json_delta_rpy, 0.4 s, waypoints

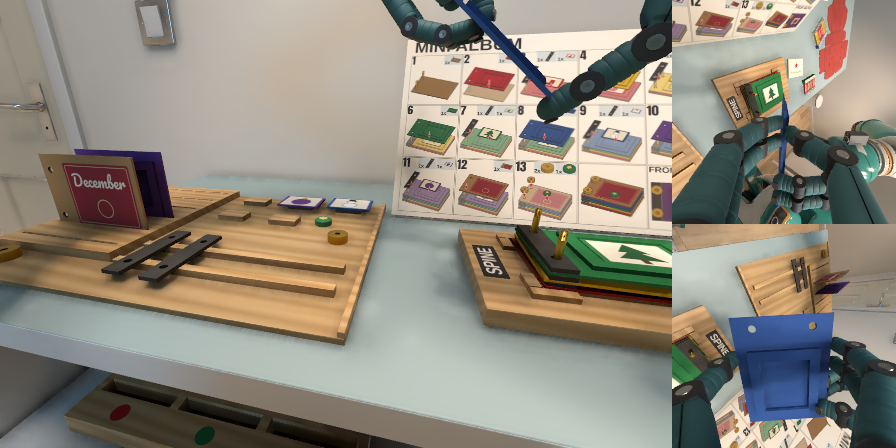R 463 65 1064, 4 70 -71, 2 71 71, 96, tips 0 -56 145, 12 56 147, -12 56 147. L 532 101 1096, -2 -75 -66, -3 -66 75, 0, tips 0 7 144, 12 -7 147, -12 -7 146. Base. Head 30 21. Camera 185 46 1020, 81 47 -36, 50 -87 0

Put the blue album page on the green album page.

{"right": {"position": {"x": 0.3, "y": 0.3, "z": 0.3}, "grip": 0.64, "thumb": {"thumb_x": 0.0, "thumb_y": 7.7, "thumb_z": 0.4}, "index": {"index_x": 0.0, "index_y": -5.9, "index_z": 0.4}, "middle": {"middle_x": 0.0, "middle_y": -4.2, "middle_z": 0.6}}, "left": {"position": {"x": -0.1, "y": 0.0, "z": 0.0}, "grip": 0.10, "thumb": {"thumb_x": 0.0, "thumb_y": 10.8, "thumb_z": 0.8}, "index": {"index_x": 0.0, "index_y": -10.4, "index_z": 0.5}, "middle": {"middle_x": 0.0, "middle_y": -10.2, "middle_z": 0.4}}, "base": {"forward": 0.0, "left": 0.2, "turn_left": 0.0}, "head": {"pan": 0.1, "tilt": -0.1}}
